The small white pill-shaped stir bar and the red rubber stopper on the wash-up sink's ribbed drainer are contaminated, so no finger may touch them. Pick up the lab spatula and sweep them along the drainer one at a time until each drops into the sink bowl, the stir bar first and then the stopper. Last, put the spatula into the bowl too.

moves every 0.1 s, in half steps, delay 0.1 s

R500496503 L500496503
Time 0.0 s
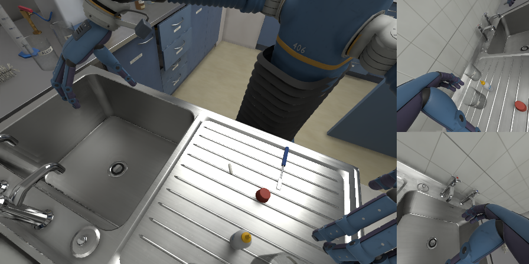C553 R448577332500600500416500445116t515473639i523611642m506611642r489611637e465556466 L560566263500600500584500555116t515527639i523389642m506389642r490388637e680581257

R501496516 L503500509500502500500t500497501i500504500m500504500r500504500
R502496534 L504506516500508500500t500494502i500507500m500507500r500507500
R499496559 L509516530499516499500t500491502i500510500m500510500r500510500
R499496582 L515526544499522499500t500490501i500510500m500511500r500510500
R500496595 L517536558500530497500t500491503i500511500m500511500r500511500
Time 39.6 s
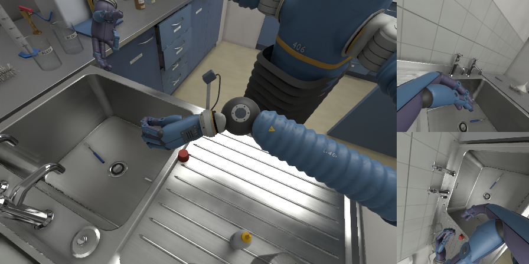C553 R445562364552493415460586469116t515473639i524611642m506611642r491532571e470559532 L473593323427542554560500580000t515464644i523454642m506455642r490449637e636581258

R409476466476546412500e492492472
R413490467477544411500e491494467
R423498466480542411500e488496459
R436516462482540409500e488498456
R447528460484538409500e488490450
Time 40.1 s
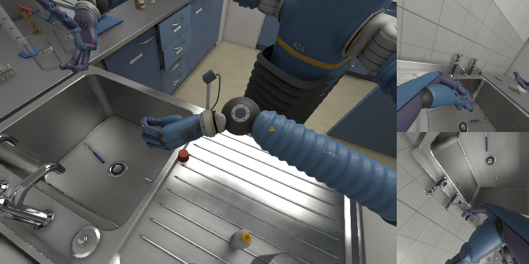C553 R420555355497457410515589457116t515473639i524611642m506611642r491532571e468557525 L473593323427542554560501580000t515464644i523454642m506455642r490449637e636581258

R458540460486536411500e490486449
R464550465487536412500
R464558471490538415500
R461562480490540418500
R456560489491542422500
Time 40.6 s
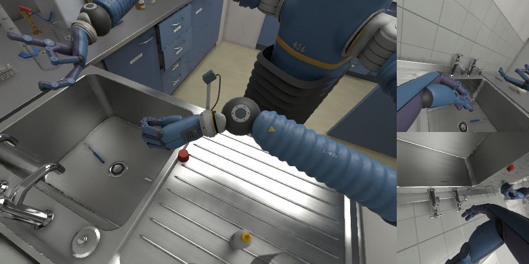C553 R401569345432479430557545431116t515473639i524611642m506611642r491532571e465553513 L473593323427542554560501580000t515464644i523454642m506455642r490449637e636581258

R456560498493542426500e494486448
R453554506493544429500
R456554512494546433500
R460546516494546439500e497488450
R470544518495544441500e498490455
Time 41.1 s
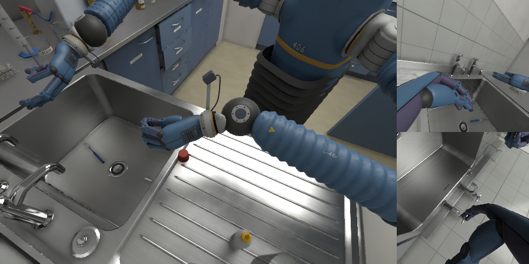C553 R388589347412530462540503409116t515473639i524611642m506611642r491532571e464548502 L473593323427542554560500580000t515464644i523454642m506455642r490449637e636581258

R480542519494544442500e499486456
R487540518495542446500
R494534517497540448500
R503530517498538449500e501490458
R510526516498536452500e502486459
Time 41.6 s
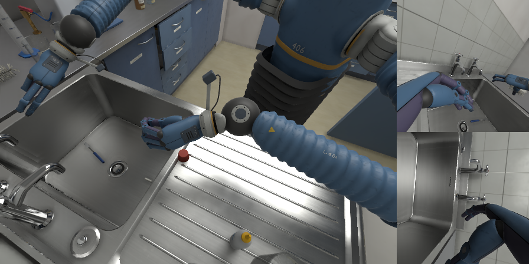C553 R383603353431572492499488401116t515473639i524611642m506611642r491532571e464545493 L473593323427542554560501580000t515464644i523454642m506455642r490449637e636581258

R514520512496534456500e502488462
R515518510498532458500e502492462
R518516507499530462500e501498463
R520506506499528465500e501498466
R523504506499526467500e502498468 Le497502500
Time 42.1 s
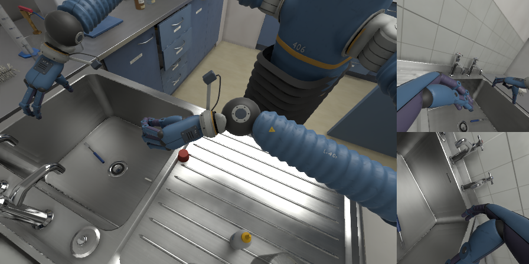C553 R388611356465593507465493407116t515473639i524611642m506611642r491532571e465541485 L473593323427542554560501580000t515464644i523454642m506455642r490449637e636581258

R521498505499522470500e502496468
R520498503499520473500e501502469
R517494500499518476500e502502473
R517494500499514479500e500504475
R516490499499512482500e502504479
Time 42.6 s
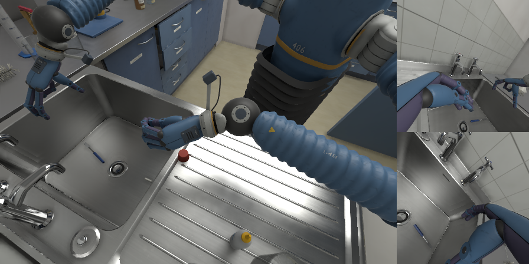C553 R394612357493599510446505416116t515473639i524611642m506611642r491532571e466538481 L474593323427542554560500580000t515464644i523454642m506455642r490449637e636581258

R514494500499510484500e500508480
R511496500500508489500e500508480
R507494502500504492500e502504484
R506496503500502494500
hold
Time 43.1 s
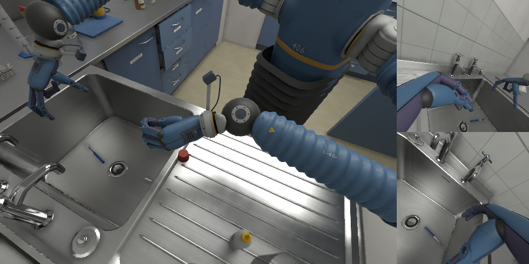C553 R398612357507599510440512421116t515473639i524611642m506611642r491532571e466538478 L474594323427542554560500580000t515464644i523454642m506455642r490449637e636581258

hold
hold
hold
R501506499t500501500i500499500m500499500 L523492492
R500522494500502500500t500504502i500496500m500495500 L547488482
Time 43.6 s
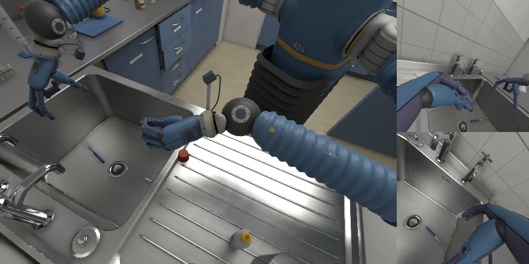C553 R398611357508599510440513421116t515473639i524611642m506611642r491532571e466537478 L473593323427542554560500580000t515464644i523454642m506455642r490449637e636580258

R500544489t500507503i500492500m500492500 L574482470
R499564482499504501500t500510502i500490500m500490500 L593480463e595482489
R498582477t500510501i500490500m500490500 L603478456e609476492
R496592476500504500500t500508502i500490500m500490500 L603476456e617472495
R495596477500504500500t500510500i500490500m500489500 L602478459
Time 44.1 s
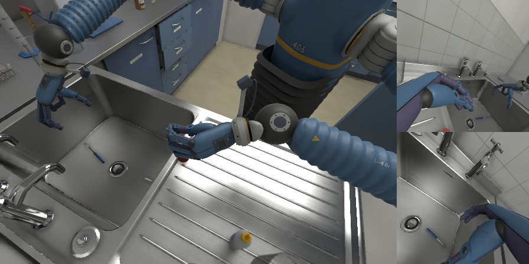C553 R398625353508599509438512422100t515484642i524599642m506600642r491532571e465544473 L493589314427542554560501580000t515464644i523454642m506455642r490449637e658577256

R496596479499504501500t500511500i500489500m500489500e501560449 L601480461
R496592487t500511500i500489500m500489500e501556452 L601478461
R499586490500502503500i500489500m500489500 L601476461
R499588499t500505498i500489500m500489500 L602478459
R500584500500500500500t500505499i500489500m500489500 L601478458
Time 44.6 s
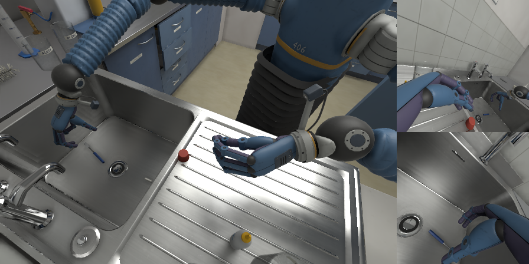C553 R396651348508599510436512424071t515496644i524582642m506582642r491532571e465557463 L520584303427541554560501580000t515464644i523454642m506455642r490449637e690570259

R500574503t500505500i500489500m500490500e505556473 L600478459
R503562503t500507501i500490500m500490500e506544475 L597478462
R500542503t500509501i500490500m500489500 L581480469
R500526503t500511501i500495500m500495500 L557484478
R501514501t500511501i500496500m500496500 L528492489
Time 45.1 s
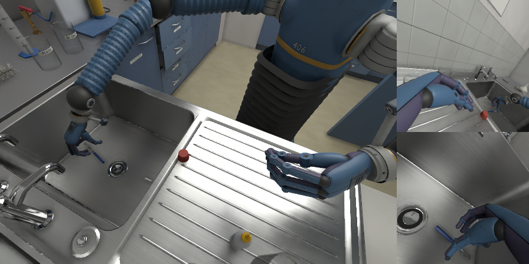C553 R396670347508599510436513424043t515506644i524565642m506565642r491532571e466569459 L545579292427541554560501580000t515464644i523454642m506455642r490449637e720566270

Rt500512501
Rt500502500i500497499m500497499
Rt500511501i499493498m500493498r500500497
Rt500501500i499500500m501500500r500500499 L501496504
Ri500501501m500501501
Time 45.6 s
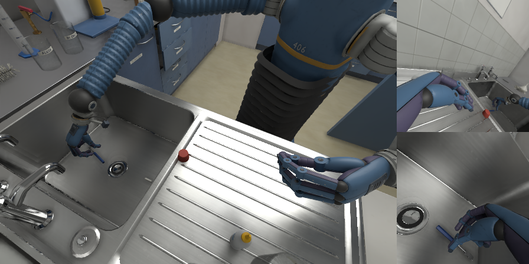C553 R396672347508599510436513424024t515519645i524559641m506559641r491532570e466570459 L549579290427542554560501580000t515464644i523454642m506455642r490449637e724566272

Rt500499499i501504501m500504501r500500502
R500494506r500500501 L498496507
Ri500501500
hold
hold
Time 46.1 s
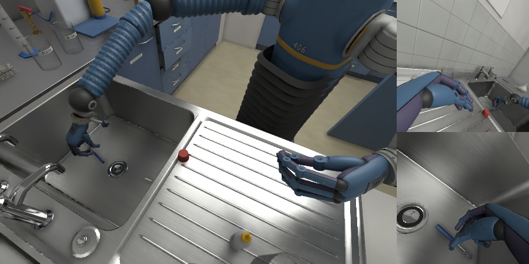C553 R396671348508599510436512424023t515522644i524561642m506561642r491532570e466570459 L549579291427542554560500580000t515464644i523454642m506455642r490449637e724566272

Re503504486
Re505488476
R501496501e508474468 L500496503
Re509470463
Re511472462
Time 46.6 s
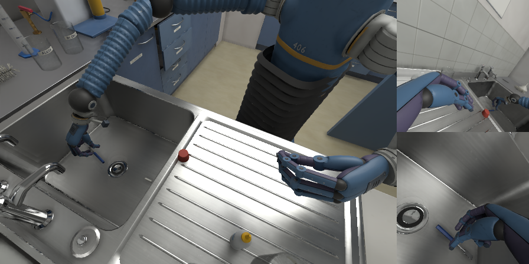C553 R396672348508599510436513424023t515522644i524561642m506561642r491532570e467566457 L549579291427542554560501580000t515464644i523454642m506455642r490449637e724566272

Re512474461
Re513476462
Re512484463
hold
hold
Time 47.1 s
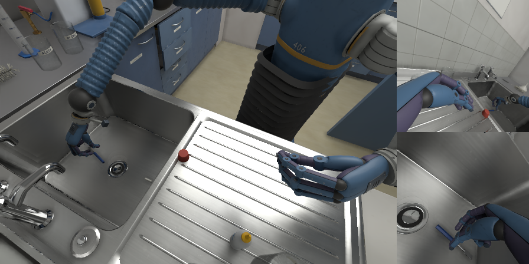C553 R396671348508599510436512424023t515522644i524561642m506561642r491532570e469556449 L549579291427542554560501580000t515464644i523454642m506455642r490449637e724566272

hold
R500496503
hold
R500502500
R497524497499500501500e500546494
R494544494497500503500e499570499
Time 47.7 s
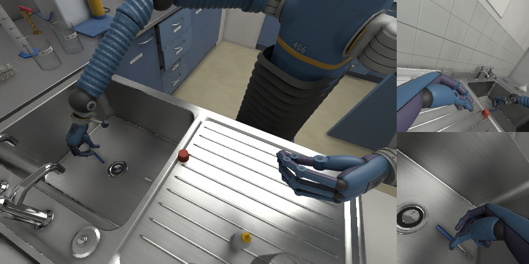C553 R396672347508599510436512424023t515522644i524561642m506561642r491532570e469556448 L549579291427542554560501580000t515464644i523454642m506455642r490449637e724566272

R496548499e499572499
R500534500e500560503
R503518500e501544501
R501510501e503534497
R500504503e503524494
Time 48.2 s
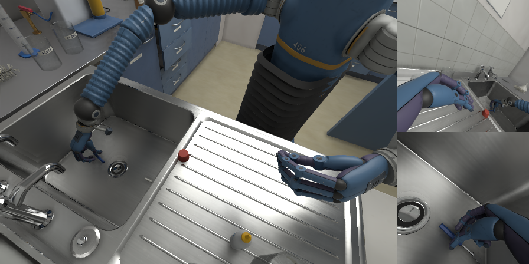C553 R395682346507599509436511424023t515522644i524561642m506561642r491532570e469569450 L549579291427542554560501580000t515464644i523454642m506455642r490449637e724566272

Re503518494
R501496501
hold
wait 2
R501498501
R503498500
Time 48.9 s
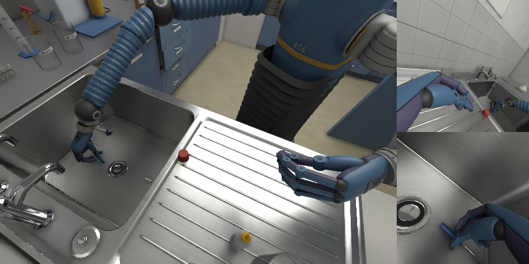C553 R395683346507599509436511424023t515522644i524561642m506561642r491532570e469571450 L549579291427542554560500580000t515464644i523454642m506455642r490449637e724566272

hold
hold
hold
R501500501499502501500
R501504501t499502500i500498500m500498500e503522500
R501502501499500501500t499505500i500495500m500495500e501524501
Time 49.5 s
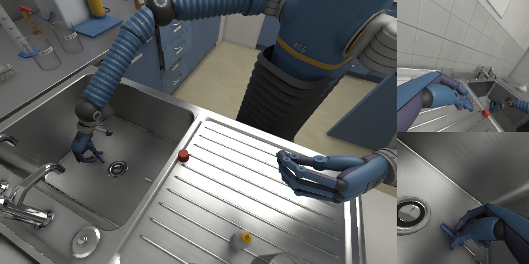C553 R395684346507599508436510424023t515522644i524561642m506561642r491532570e469571450 L549579291427542554560501580000t515464644i523454642m506455642r490449637e724566272

Ri500495500e503518500
R501496504t500505500i500495500m500495500
Rt500504500i500495500m500495500
Rt500504499i500495500m500495500
Rt500504499i500495500m500495500
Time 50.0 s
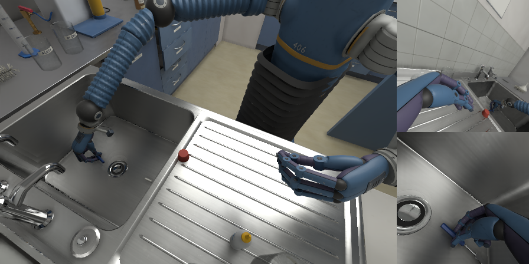C553 R395684346506600508435510424010t515529644i524554642m506554642r491532570e468572451 L549579291427542554560501580000t515464644i523454642m506455642r490449637e724566272

Rt501500500i500499500m500499500
Rt501503500i499498498m500498498r500500499
Rt500506500i499497498m500497498r500500496
Rm500498499
Rt500507500r500500496
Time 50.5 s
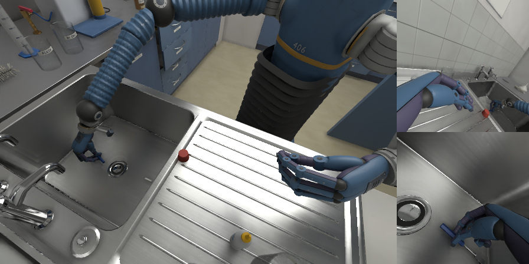C553 R395684346506600508435510424006t515529644i524551642m506551641r491532569e468572451 L549579291427542554560500580000t515464644i523454642m506455642r490449637e724566272

Rm500497499r500501497
Rr500501497
Rr500501498
R501498501
R501502501
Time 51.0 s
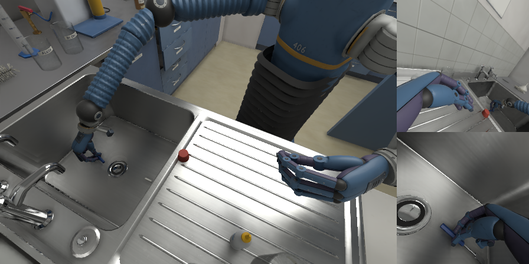C553 R395684346506600508435510424005t515530644i524551642m506551642r491533563e468572451 L549579291427542554560501580000t515464644i523454642m506455642r490449637e724566272

R501506501
hold
hold
R501498504e500522503
R501492504e500520508
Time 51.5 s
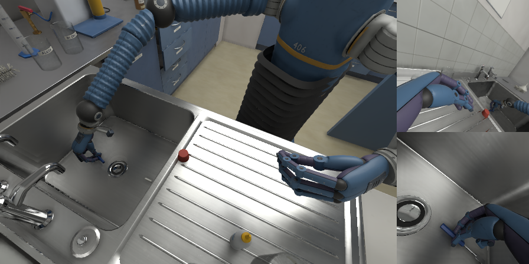C553 R395684346506600508435510424006t514529644i524550641m506550641r491533563e468573451 L549579291427542554560501580000t515464644i523454642m506455642r490449637e724566272

R501484504e498514507
R501474501e500504506
R501468501e500500503
R503468503e500494500
R501478501e503496494
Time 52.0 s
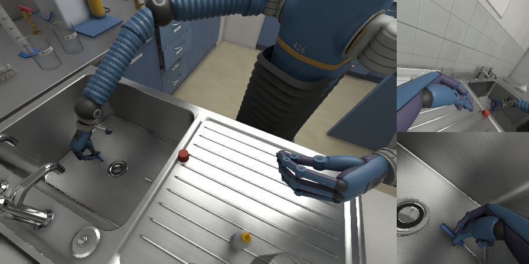C553 R395681346506600508435510424004t515531644i524550642m506551642r491533563e467573454 L549579291427542554560501580000t515464644i523454642m506455642r490449637e724566272

Re503510492
hold
Rt501507500r500501499
R504494501
R516488496t501508499i499497499m500496498r500501497
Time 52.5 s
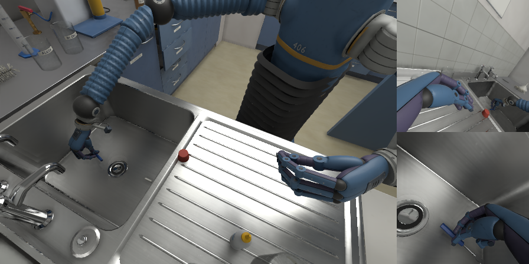C553 R395679346506600508435510424004t515532644i524550642m506551642r491533563e467571455 L549579291427542554560500580000t515464644i523454642m506455642r490449637e724566272

R528484489r500501497
R543478481t500507500r500501497e501492499
R551472478t500506500i500498500r500501498e500490500
R550474480e501486496
R541476482e503486492
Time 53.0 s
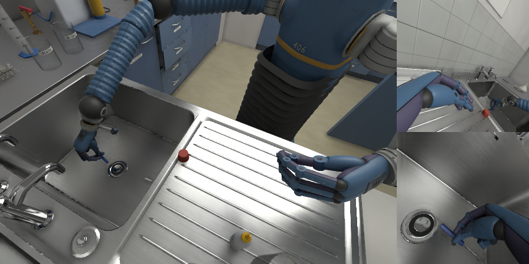C553 R405674342506600508435509424003t515532644i523550642m507551642r491535559e467567456 L549579291427542554560501580000t515464644i523454642m506455642r490449637e724566272

R524486490e503496489
R509492497499500499500e503504492
hold
Rt500505500
R500502500t500507500i500498499m499495498r500500501
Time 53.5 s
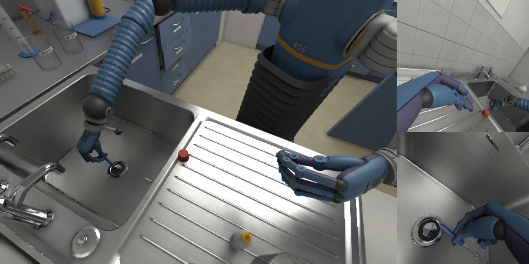C553 R409672339506600507435509424003t515532644i524550642m507551642r491535558e467563456 L549579291427542554560501580000t515464644i523454642m506455642r490449637e724566272

R495526486t501514499i499495498m499492496
R492552472t502520498i498493497m499490495
R493554470r500500499
R495536480t501515499i499495498m500491496
R497512491t500504500i501500500m500496498r500500499 L501494504
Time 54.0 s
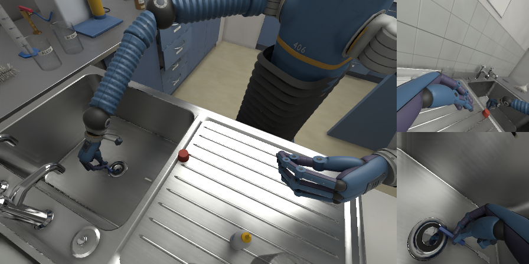C553 R407682334507599507435510424000t514538644i523547641m506547641r491535559e469573449 L549579291427542554560500580000t515464644i523454642m506455642r490449637e724566272

Rt500493500i501504501m500505502r500499502
R503504503i500505501m500506501
Rt500495500i500505501
Rt500497501i501506502m500505502r500500501
Rt500496500i501508502m500507502
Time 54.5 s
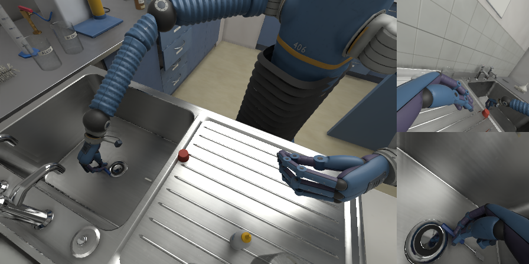C553 R407683333506600507435509424002t514532644i523548640m506550640r491534560e470575447 L549579291427542554560501580000t515464644i523454642m506455642r490449637e724566272

Rt500493500i501514502m500512502r500499504
Ri501515503m500513502r500498506
Rt501496500i501514503m501511502r500498506
Ri501511503m501508503r500499505
Ri501509503r500499504
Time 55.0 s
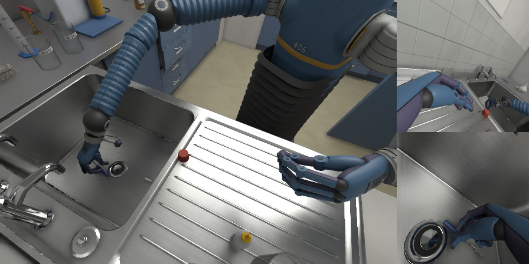C553 R407682333506600507435509424021t515524644i523559641m506562641r491532567e470575447 L549579291427542554560501580000t515464644i523454642m506455642r490449637e724566272

Rt500499500i502508503
Rm500502502
R504508504i502506503
Ri501505503m500501502
R504506504m500500502
R504498504i501505503m500500502e504500490
R501490501i501504502m500499501
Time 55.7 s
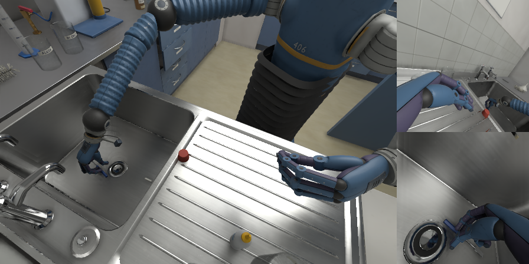C553 R407682333506600506435509424023t515524644i524561643m507563643r491531570e470575447 L549579291427542554560500580000t515464644i523454642m506455642r490449637e724566271

R487490487501498499500
R476492478i501501501m500498499
R483496486500498500500i500496499m500498499
R496494496i499495498m500498499
Rm500499499
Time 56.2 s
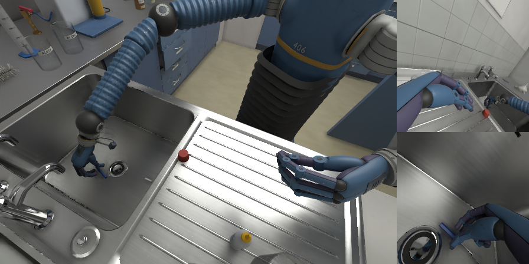C553 R403681330506600507436510423023t515524644i525563644m507560643r491531570e471577443 L549579291427542554560500580000t515464644i523454642m506455642r490449637e724566272

R500494503i499498499
R500498503
hold
R501500501
R500506500500502500500
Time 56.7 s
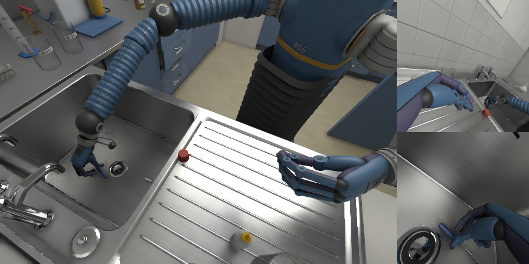C553 R403681329506600507437510423021t515524644i523560642m507560642r491531570e472578443 L549579291427542554560501580000t515464644i523454642m506455642r490449637e724566272

R500514497500504500500
R500516500
R501514501
R501506501
hold
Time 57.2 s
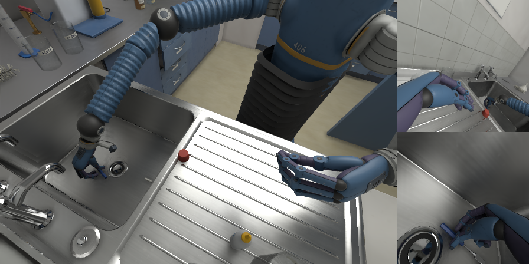C553 R403684329506600507435510424020t515524644i523559642m507560642r491531570e473580441 L549579291427542554560501580000t515464644i523454642m506455642r490449637e724566272

hold
Rt500502500i501499500m500498500
Rt500505500i501496500m500495500
Rm500495500
R503500503t500505500i500496501m500495500
Rt500504500i500496501m500495500
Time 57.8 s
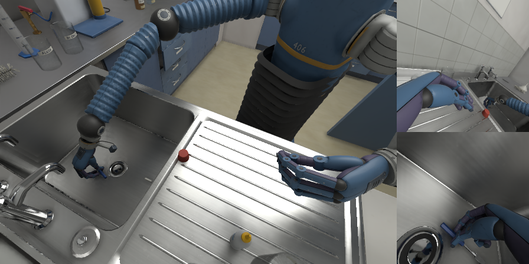C553 R403685329506600507435509424012t515528644i524554641m507555642r491531570e473581441 L549579291427542554560500580000t515464644i523454642m506455642r490449637e724566272

Rt500504500i500496501m500495500
Rt500499500i499500500m500499500
Rt500505500i499499499m500498498r500500499
Rt501508500i499499499r500501497
Rr500500496
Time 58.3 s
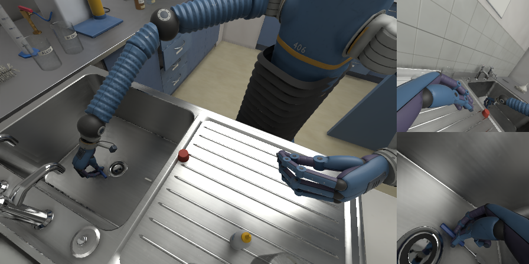C553 R403685329506600507435509424008t515528644i523552642m507551642r491531570e473581441 L549579291427542554560500580000t515464644i523454642m506455642r490449637e724566272

Rr500500496
Rr500501497
hold
Rt500506500r500501498
R501506504
R501510504r500501498
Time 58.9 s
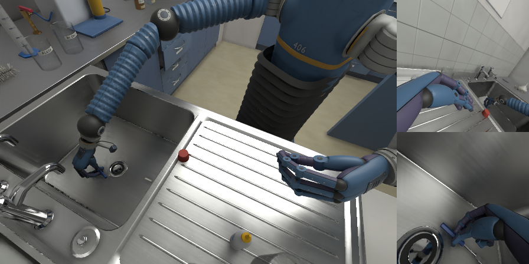C553 R403685329506600507435510424007t515529644i523552642m507552642r491533564e473581441 L549579291427542554560501580000t515464644i523454642m506455642r490449637e724566272

Rr500501498
Rt501506500r500501498
Rt501505500m499499500
Ri500500501
R501508504t501504500
R501502504r500500501
R501492504t500504500i501501501
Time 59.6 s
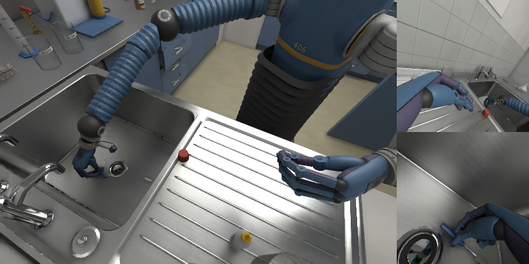C553 R403685329506600507435509424007t515528644i523551641m506552642r491534561e473582440 L549579291427542554560501580000t515464644i523454642m506455642r490449637e724566271

R501476504r500499501e501486496
R508450500t500505500r500499501
R534412486500496500500i499498499m500498500
R564386471500492500500i499497499m500498500e494420506
R593364458500490500500t500499499i500498500m501500500r500498508e500398500
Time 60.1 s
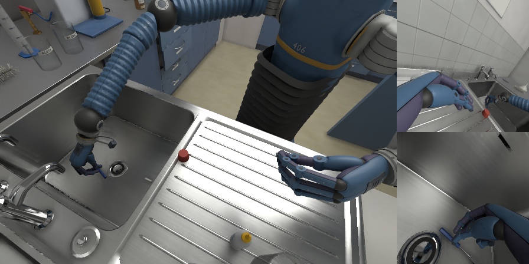C553 R407672327506600507437510423002t515533644i523551642m506550642r491533563e471573443 L549579291427542554560501580000t515464644i523454642m506455642r490449637e724566272

R611352448500486500500t500503499i500496500m501497500e507394496
R620346445501484499500m500496500e513402490
R620344445501484499500t500505499i500496500e519410485
R598372455501488499500t500504500i500499500m500499500r500500499e520432483
R551430478t500505499i500498499m500499499r500501497e513468485
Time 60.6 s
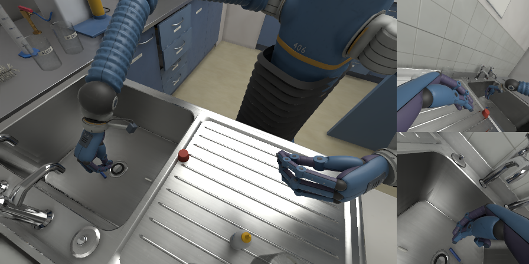C553 R436634313504600508447509416000t515536643i524547642m506547642r491531571e473543444 L549579291427541554560500580000t515464644i523454642m506455642r490449637e724566272

R513482496500498497500t500505500r500500496
Rm500498499r500500496
Rr500501497
Rr500501498
R503496503r500501498
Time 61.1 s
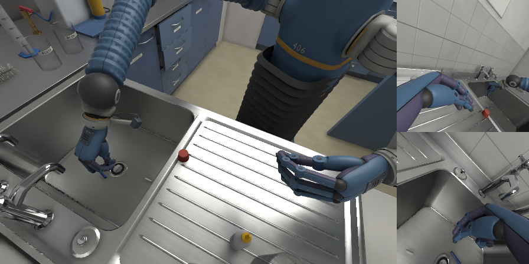C553 R439630311505599509448510415000t515537644i524547642m507547642r491532565e474539443 L549579291427542554560500580000t515464644i523454642m506455642r490449637e724566271

hold
hold
R493506507t501503499 L500496503
R481516512500502500500t500498500i500502500m500503500r500500502
R463534522500506500500t500491501i501509500m500509500r500499505
